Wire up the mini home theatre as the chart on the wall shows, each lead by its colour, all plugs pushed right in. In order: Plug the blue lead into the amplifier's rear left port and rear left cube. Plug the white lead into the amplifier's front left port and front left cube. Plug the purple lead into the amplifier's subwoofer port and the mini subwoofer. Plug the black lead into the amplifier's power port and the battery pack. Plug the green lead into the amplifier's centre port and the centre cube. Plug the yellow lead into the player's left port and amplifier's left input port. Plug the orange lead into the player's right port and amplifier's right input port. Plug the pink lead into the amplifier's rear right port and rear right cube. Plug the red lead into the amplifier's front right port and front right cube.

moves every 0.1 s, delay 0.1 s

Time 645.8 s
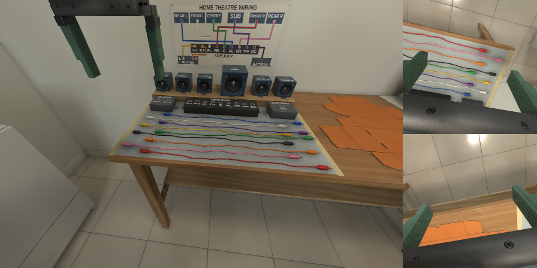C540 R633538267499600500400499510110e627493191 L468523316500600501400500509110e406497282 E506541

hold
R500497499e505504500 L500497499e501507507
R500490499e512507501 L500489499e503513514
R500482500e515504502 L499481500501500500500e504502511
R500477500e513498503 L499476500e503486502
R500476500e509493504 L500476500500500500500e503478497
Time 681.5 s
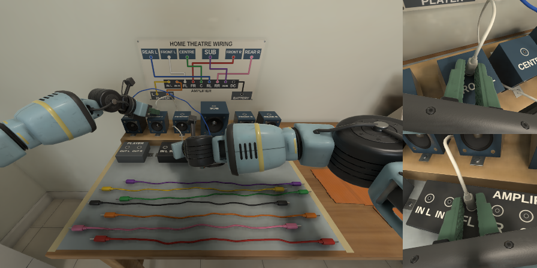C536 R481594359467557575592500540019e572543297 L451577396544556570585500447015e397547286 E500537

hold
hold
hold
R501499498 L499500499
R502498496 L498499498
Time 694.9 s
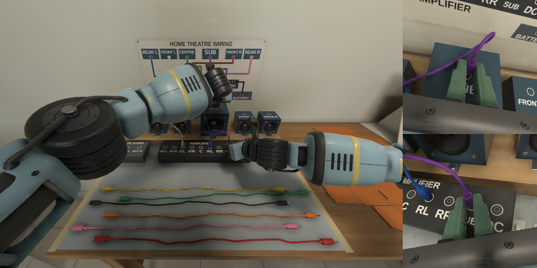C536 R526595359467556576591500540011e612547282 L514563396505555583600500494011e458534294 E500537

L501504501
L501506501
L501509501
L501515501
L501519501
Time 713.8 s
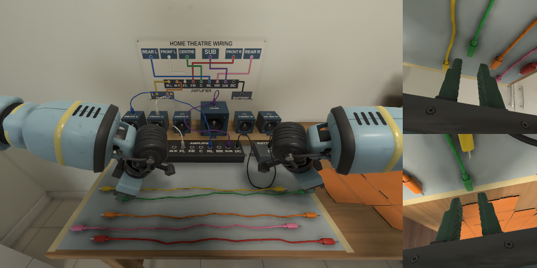C536 R582598315558582502496501600023e613526278 L442598310443582497505500400023e407522287 E500537

R500501501 L500501500
R500505501 L499506500
R500510501500499500500e498501502 L499511501
R500513500 L499513501
R500511500 L500512500
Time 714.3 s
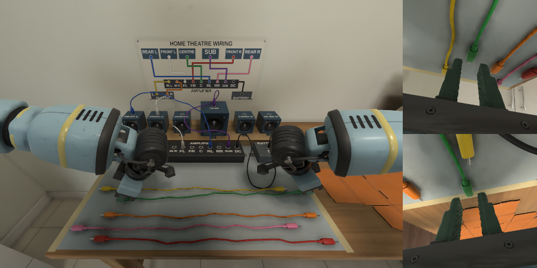C536 R582601315557582503495500600023e613526279 L442601310443582497505500400023e407524288 E500537

R500510500 L500509500
R500507500 L500507500
R500504500 L500504500
R500502500 L500502500
hold
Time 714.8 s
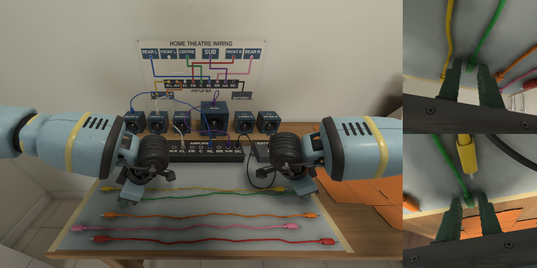C536 R582605315557582503495500600023e612528280 L441605310443582497505500400023e408527289 E500537

hold
R500500500500500500477 L500500500500500500477
hold
hold
hold
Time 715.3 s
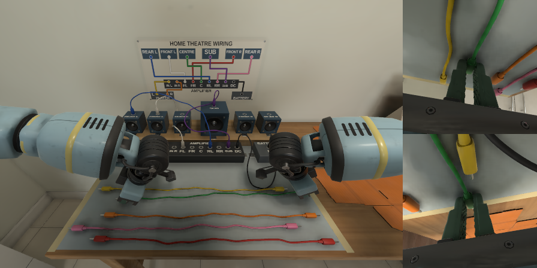C536 R582605315557582503495500600011e612528280 L441605310443582497505500400011e408527289 E500537

hold
R499497500 L501497500
R499494500501500501500 L501493500500500499500
R497488500504504506500 L502488501503497494500
R494483500508508511500 L503483502506494489500
R489478501510510513500 L505476504508493487500
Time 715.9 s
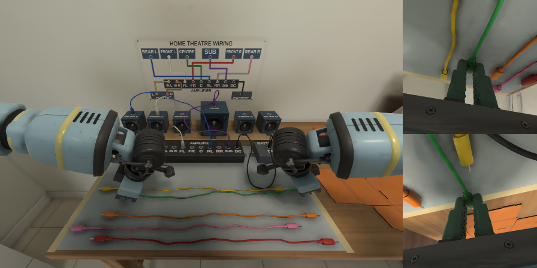C536 R581601315552585504499496600011e614527278 L442602311448586498508503400011e405525287 E500537

R485475501509511513500 L507471506508493487500e481485485
R480472502509511513500 L508467509507492487500e483485485
R475472504510510513500 L510466512508492486500e485488486
R470476505510510513500 L511467515508493486500e488490488
R466481506509510513500 L512469519508493487500
